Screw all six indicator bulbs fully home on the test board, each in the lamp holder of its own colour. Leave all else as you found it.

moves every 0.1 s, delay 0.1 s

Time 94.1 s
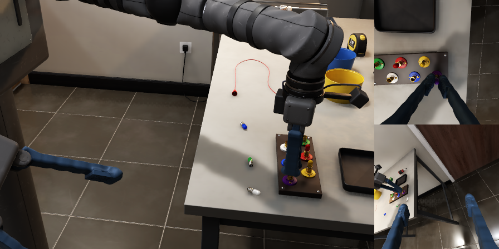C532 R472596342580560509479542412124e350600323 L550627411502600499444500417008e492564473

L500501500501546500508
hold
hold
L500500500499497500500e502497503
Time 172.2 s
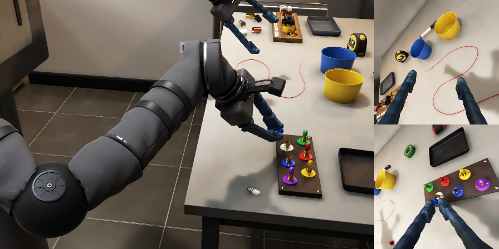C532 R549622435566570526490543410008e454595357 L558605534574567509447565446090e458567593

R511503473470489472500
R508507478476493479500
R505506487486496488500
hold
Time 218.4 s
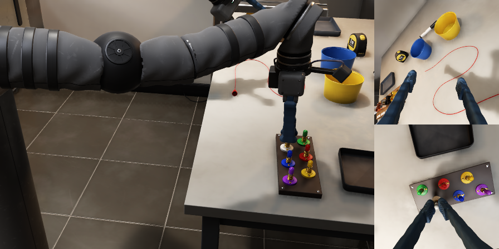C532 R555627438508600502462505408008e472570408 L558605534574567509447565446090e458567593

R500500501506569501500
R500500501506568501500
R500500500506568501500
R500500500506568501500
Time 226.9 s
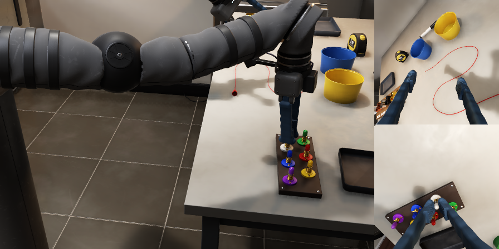C532 R555628438508600501555494583008e471571411 L558605533574567509447565446090e458567593

R500500501507569501500
R500500501506568501500e500502498
R500500501506564501510e500501498
R500500501504545501508
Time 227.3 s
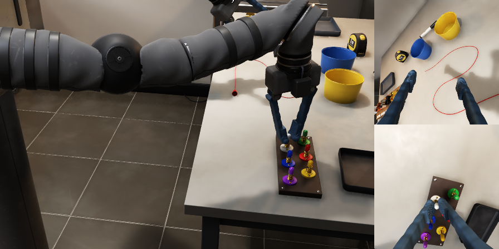C532 R555628438508600502598492515008e471571411 L558605534574567509447565446090e458567593

R500500500502524500500
hold
hold
hold
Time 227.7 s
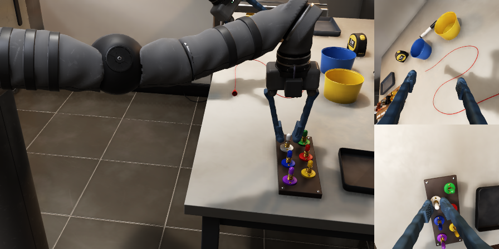C532 R555628439509600502598492484016e471572410 L558605534574567509447565446090e458567593

R500500500500495500500
R500500500498476500500
R500500500496455499500
R500500500495439499500
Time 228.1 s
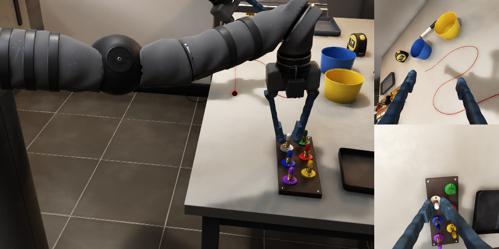C532 R555628438508600502600492500016e471572410 L558605534574567509447565446090e458567593

R500500500495433498500
R500500500494432499500
R500500500494431499500
R500500500494432499500
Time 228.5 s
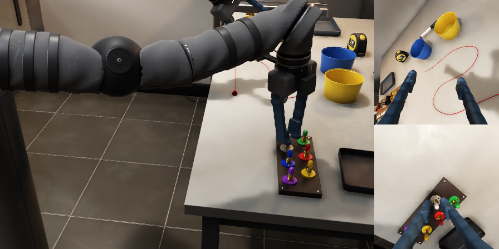C532 R555628438509600502570493571016e471572410 L558605533574567509447565446090e458567593

R500500500494432499500
R500500500494432498500
R500500500494431498500
R500500500494431499500
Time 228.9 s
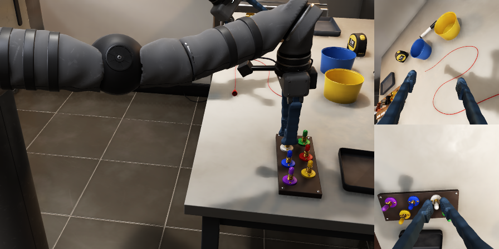C532 R555628439509600502494499600016e471571410 L558605534574567509447565446090e458567593

R500501500494432499500e501495497
R500500501494432499500
R500500500494432498500
R500499500495431499500
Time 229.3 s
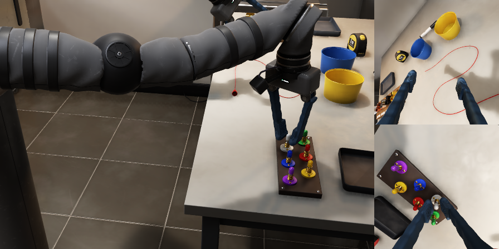C532 R555628438509600502423506563016e471571409 L558605534574567509447565446090e458567593

R500500500494431499500
R501500499494432499500
R500500500494432498500
R500500500494432498500
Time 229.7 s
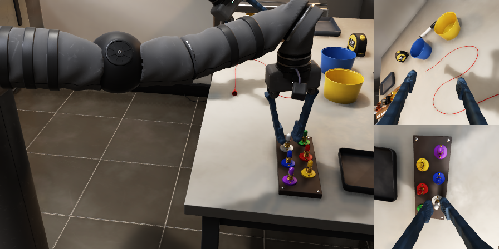C532 R555628438508600502402509485016e472570409 L558605534574567509447565446090e458567593

R500500500494431498500
R500500500494431499500
R500500500494432499500
R500500500494432499500
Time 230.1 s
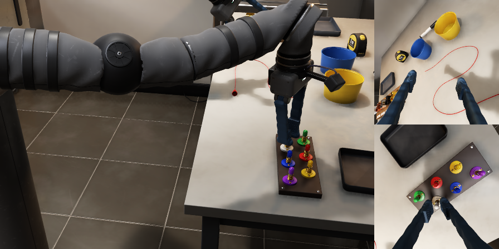C532 R555628438508600502445506417016e471571409 L558605534574567509447565446090e458567593

R500500500495432498500
R500500500495431498500
R500500500495435499500
R501500500496454499500
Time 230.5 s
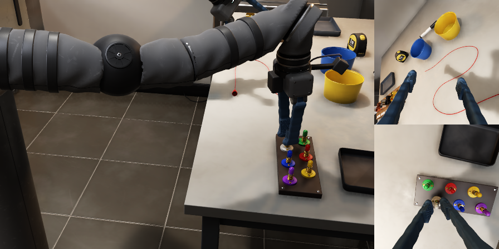C532 R555628438509600502525500403016e471571408 L558605534574567509447565446090e458567593

hold
hold
R500500500500499500484
hold
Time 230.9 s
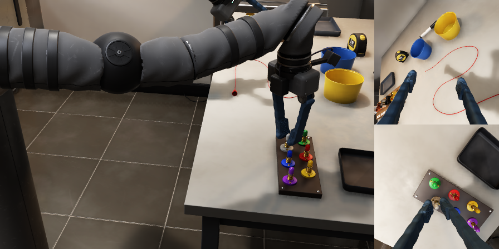C532 R555628438509600502552497415016e472570409 L558605534574567509447565446090e458567593

hold
hold
hold
hold
R500500500502523500500
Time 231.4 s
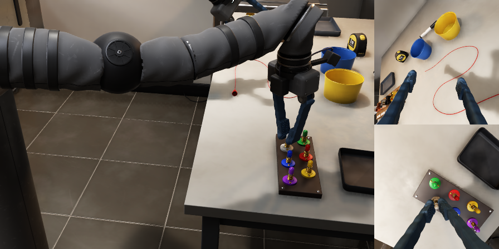C532 R555628438509600502552497415008e472570409 L558605534574567509447565446090e458567593

R500500500504546501500e501499498
R500500500505564501500e501498498
R500500500506568502500
R500500500506568502500
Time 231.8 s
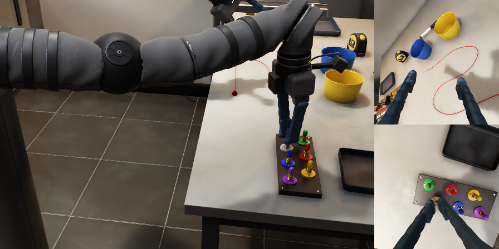C532 R555628438509600501502501400008e472570408 L558605534574567509447565446090e458567593

R500500501507568501500
R500500501506568501500
R500500501506569501500
R500500501506569502500
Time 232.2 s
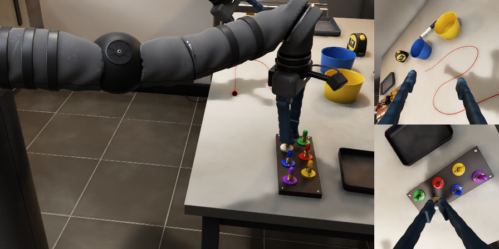C532 R555628438509600502428508431008e472570409 L558605533574567509447565446090e458567593

R500500501506568501500
R500500501506568501500
R500500501506568501500
R500500501507568501500
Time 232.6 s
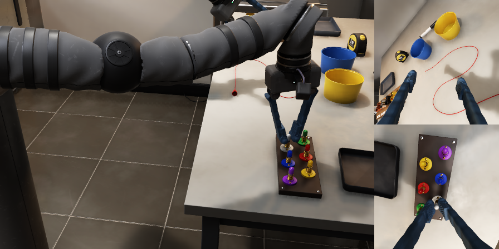C532 R555628438509600501400509497008e471570409 L558605534574567509447565446090e458567593

R500500501506568501500
R500500501506569501500e500500498
R500500501506569502500
R500500501507569501500
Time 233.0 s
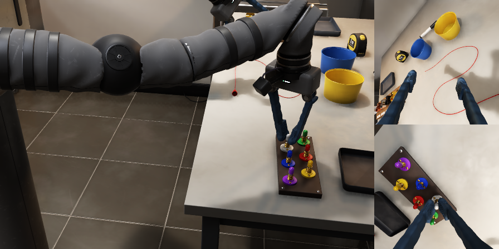C532 R555628438509600501431505572008e471571410 L558605534574567509447565446090e458567593

R500500501507568501500
R500500500506568501500
R500500500506568502500
R500500501506568502500
